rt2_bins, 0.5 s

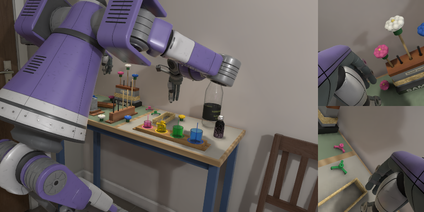R 532 -76 118, 0 0 -100, 89 45 0, 23, tips 15 28 124, 21 66 125, 4 65 125, -13 66 122. L 537 354 193, 0 0 -100, -98 -22 0, 23, tips 15 -28 124, 21 -66 125, 4 -66 125, -13 -66 122. Base. Camera -528 -626 418, 83 48 -27, 52 -85 7

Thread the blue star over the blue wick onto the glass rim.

0 150 181 106 129 129 152 195 128 128 128 128 128 128 128 128 128 128 128 128 151 196 73 128 128 162 195 128 128 128 128 128 128 128 128 128 128 128 128 128 128 128
